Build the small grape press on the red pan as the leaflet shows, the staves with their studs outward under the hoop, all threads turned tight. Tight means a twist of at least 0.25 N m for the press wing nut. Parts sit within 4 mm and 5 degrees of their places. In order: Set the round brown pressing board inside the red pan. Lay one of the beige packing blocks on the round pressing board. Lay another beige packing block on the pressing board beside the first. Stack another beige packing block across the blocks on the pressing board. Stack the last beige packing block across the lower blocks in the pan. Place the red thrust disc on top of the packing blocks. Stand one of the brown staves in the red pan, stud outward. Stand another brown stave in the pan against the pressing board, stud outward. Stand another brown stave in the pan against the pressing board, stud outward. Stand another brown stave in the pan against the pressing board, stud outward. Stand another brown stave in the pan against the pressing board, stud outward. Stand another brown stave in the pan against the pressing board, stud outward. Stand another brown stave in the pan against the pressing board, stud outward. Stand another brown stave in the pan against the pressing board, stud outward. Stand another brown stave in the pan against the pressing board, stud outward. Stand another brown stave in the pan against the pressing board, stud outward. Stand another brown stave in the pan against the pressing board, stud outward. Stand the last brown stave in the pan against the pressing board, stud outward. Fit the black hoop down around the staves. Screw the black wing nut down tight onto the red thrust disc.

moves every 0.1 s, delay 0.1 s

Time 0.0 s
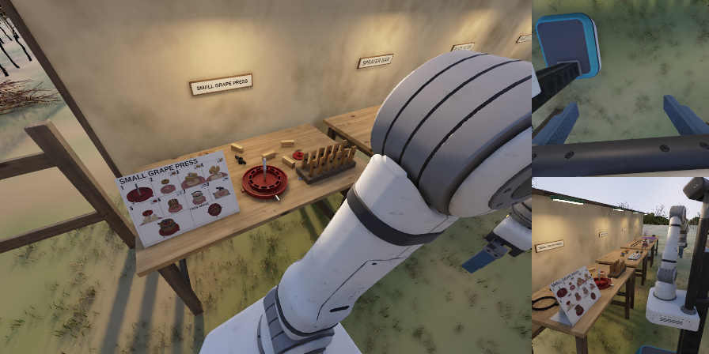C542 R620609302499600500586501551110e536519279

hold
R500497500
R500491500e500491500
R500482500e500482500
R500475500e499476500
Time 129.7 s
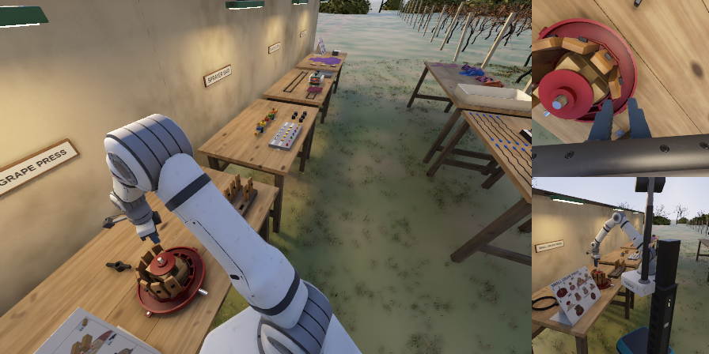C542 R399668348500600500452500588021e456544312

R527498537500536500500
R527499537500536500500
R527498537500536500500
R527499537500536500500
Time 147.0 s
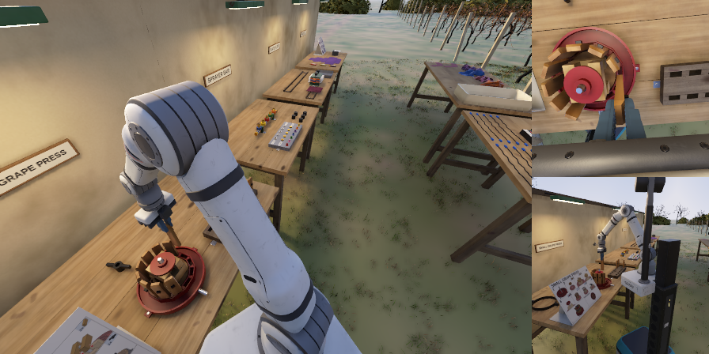C542 R414652346500600500537500593011e472531305

R501549500
R501537500
R500524500
R500517500
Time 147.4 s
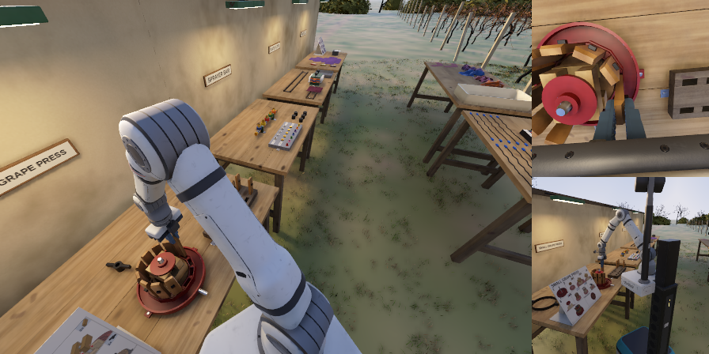C542 R414670346500600500537500593011e463539311

R500516500
R500517500
R500515500
R500509500
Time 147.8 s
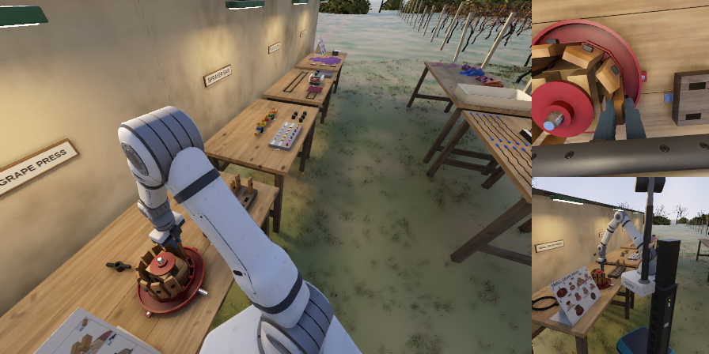C542 R414677346500600500537500593011e459543314

hold
hold
R500501500500500500510
R500501500500500500508
hold
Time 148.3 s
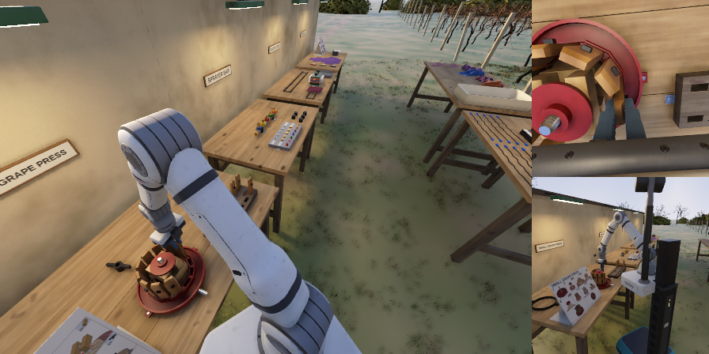C542 R414679346500600500537500593011e458544315

hold
hold
hold
hold
hold
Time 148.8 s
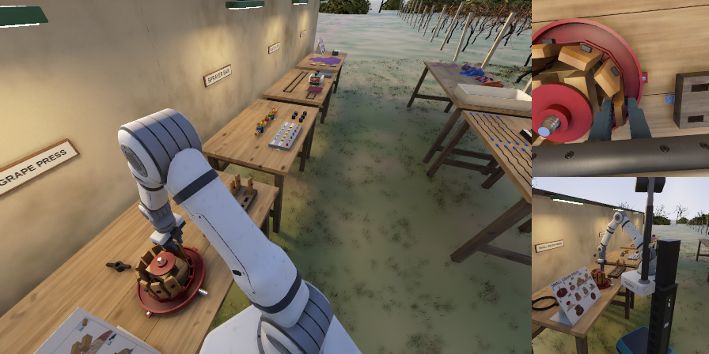C542 R414679346500600500537500593019e458544315

hold
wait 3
R500491500
R501481501
R504472506500503500500
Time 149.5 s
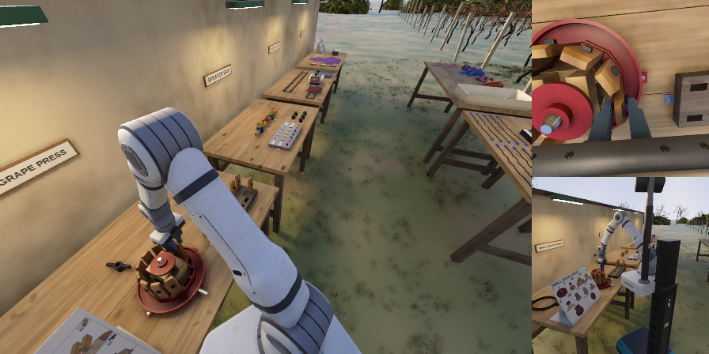C542 R414677346500600500537500593019e459543314

R508470514500508500505
R513477529499515500500
R519487541499521500500
R524496550500525500500
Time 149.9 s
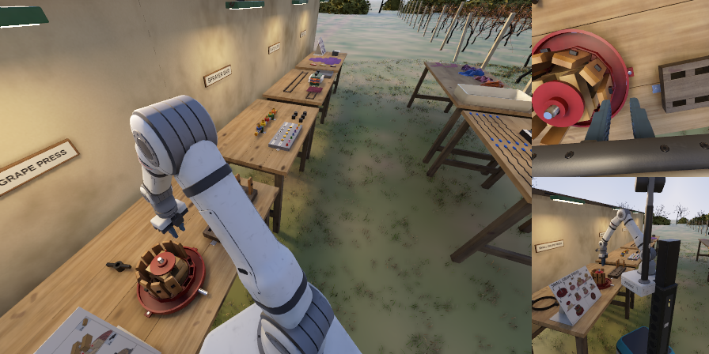C542 R418666355500600500551500586024e465538314

R526499553500527500500
R526499553500528500500
R525498554501528500500
R526499554501528500500
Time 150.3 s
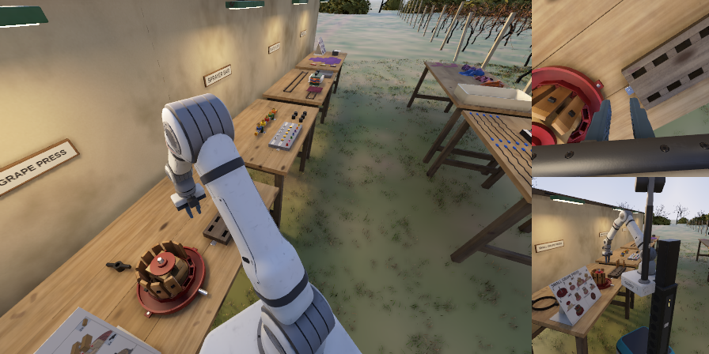C542 R429666376500600499580501561024e471541324

R526499553500527500500
R526499553500527500500
R526499554500528500500
R526498553501528500500
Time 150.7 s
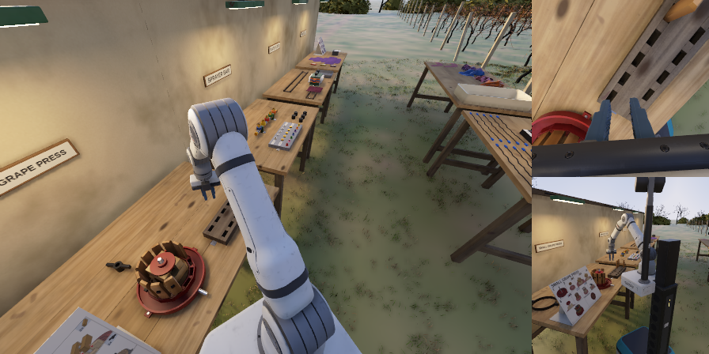C542 R439665398500600499597500525024e476547335

R526498553501528500500
R525499553501527500500
R525501552500527500500
R522506545500523500500
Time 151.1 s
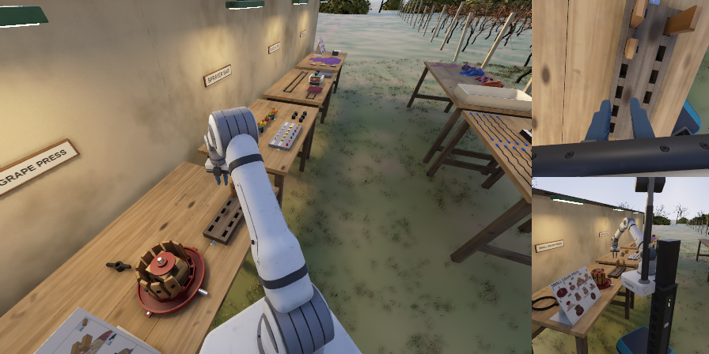C542 R450665420500600500599500486024e481555346

R517512535501518500500
R509518520501510500500
R504519509501505500500
R501512503
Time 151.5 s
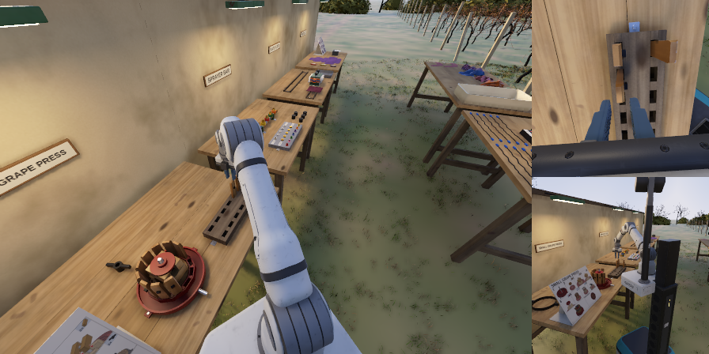C542 R456671432500600500593500464024e484566355

hold
hold
hold
R500509500499500499500
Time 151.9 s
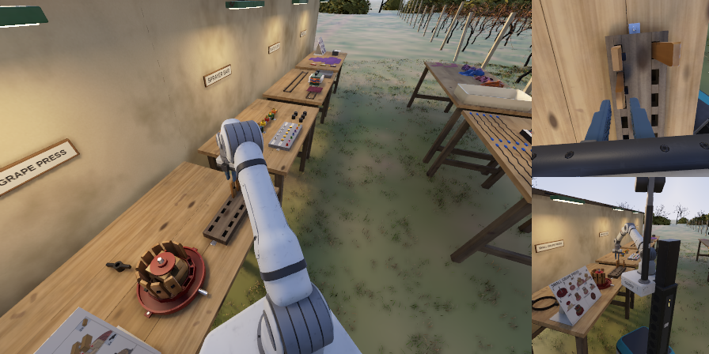C542 R456673433500600500593500463024e484568357

R500517500
R500522500
R500518500
R501510500
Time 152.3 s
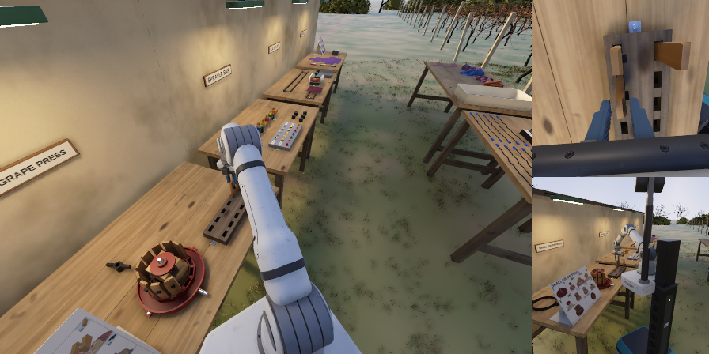C542 R456679433501600499593499463024e484572358

R501504500
hold
R500500499500500500476
hold
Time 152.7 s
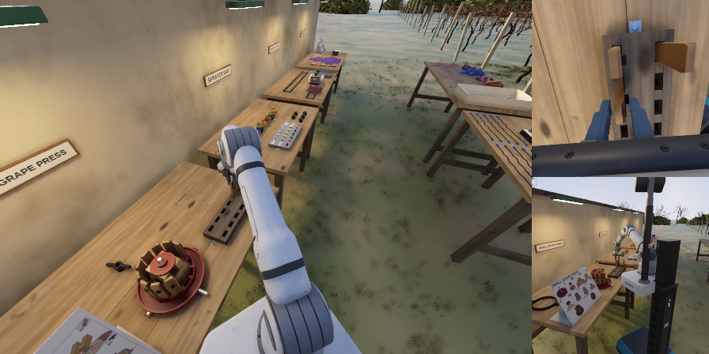C542 R456681433501600499593499463024e483573359

hold
R500499500
hold
hold
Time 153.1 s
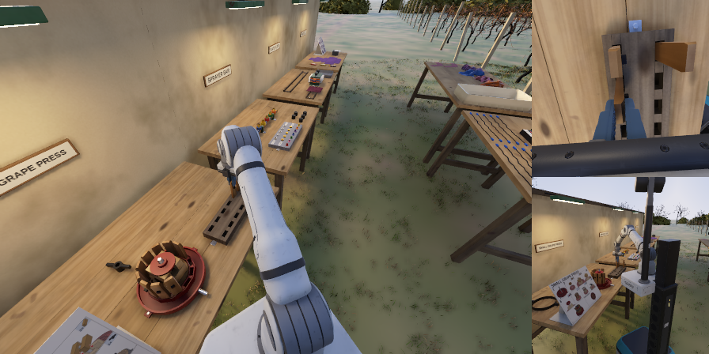C542 R456681433501600499593499463011e483573359

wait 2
R500491500
R500480499
R499464496500499500500
R497456490500497500500
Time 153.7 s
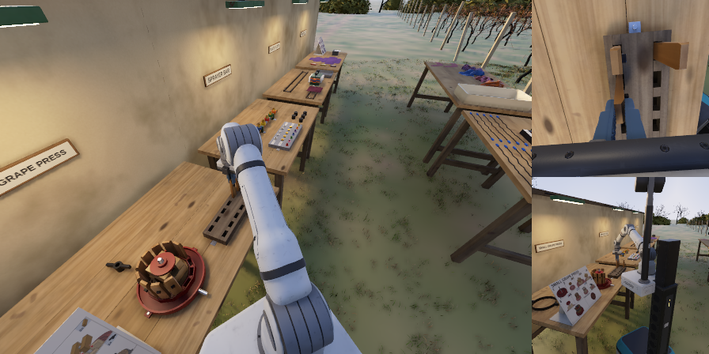C542 R456676433501600499593499463011e484571358

R492459476500493500500
R486469461500488500500
R481477449500484500500
R480480444499482500500
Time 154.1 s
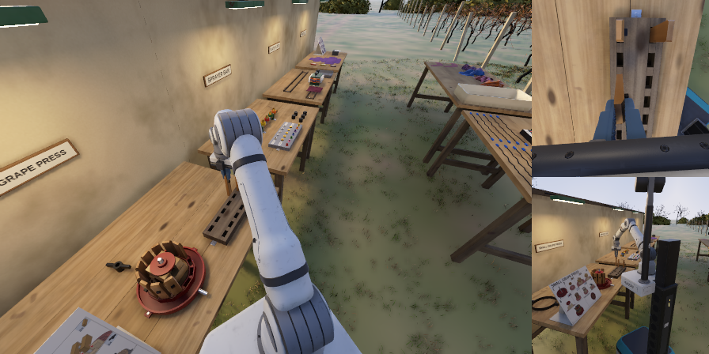C542 R452661422500600500597500475011e484557349

R480482442499481500500
R479483442499481500500
R479483441500481500500
R479482441500482499500
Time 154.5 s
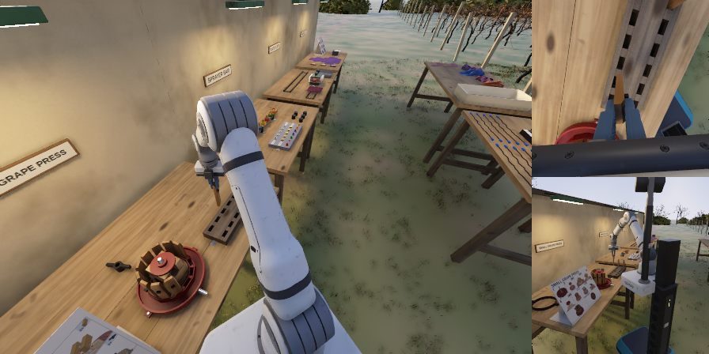C542 R443653398500600500600500502011e482543333

R479482442499482500500
R479482442499481500500
R479482442499481500500
R479482441500481500500
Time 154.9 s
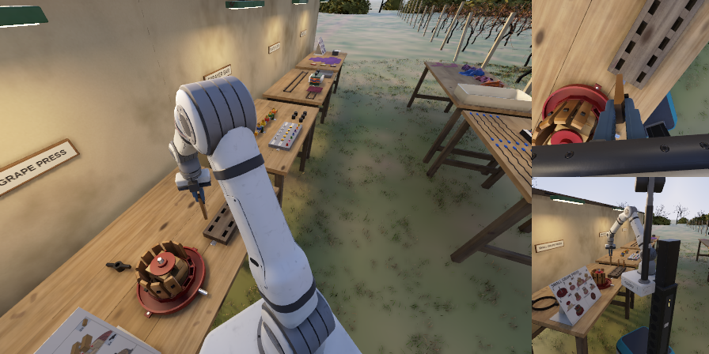C542 R435646374501600500596499528011e481532317

R479482442499481500500
R480483443499482500500
R482489449499484500500
R485496458499487500500
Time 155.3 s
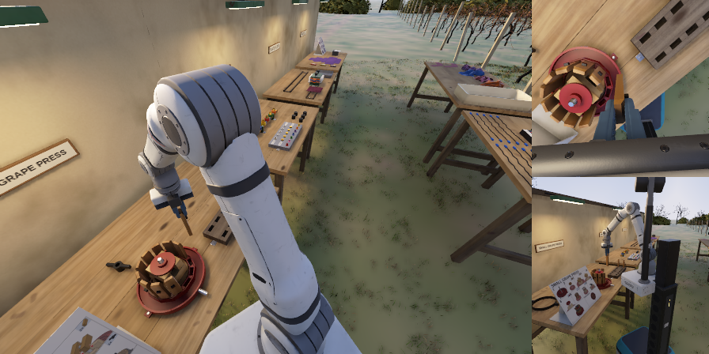C542 R426639350501600500585499552011e483526302

R489506473499491500500
R494512486500495500500
R497511495
hold
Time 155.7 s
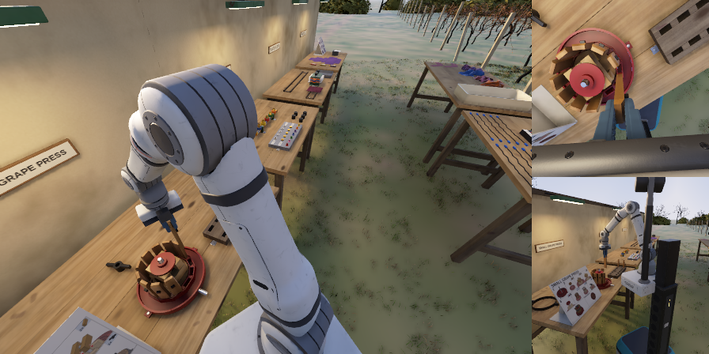C542 R423642340501600500579499562011e482525297

R500500500
hold
R500501500
R500509500
R501519500
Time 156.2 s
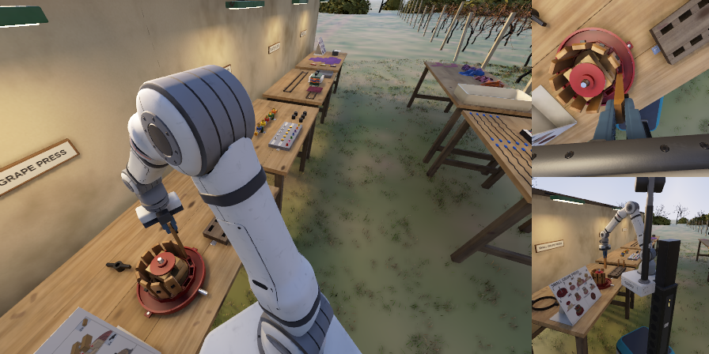C542 R422643340501600500579499562011e481525298

R501534500
R500546501
R500552500
R500548500
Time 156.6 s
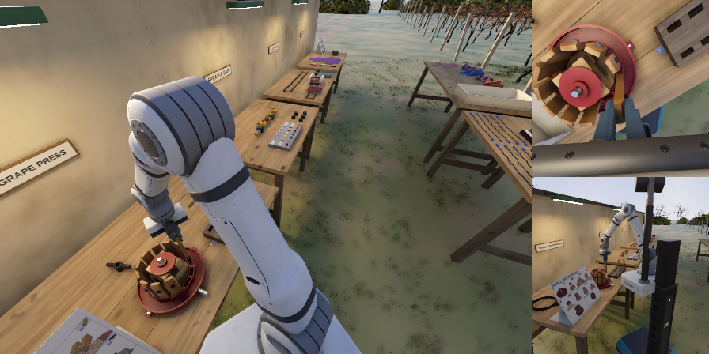C542 R423658340501600500579499562011e475529303

R501536500
R501524500
R500517500
R500516500
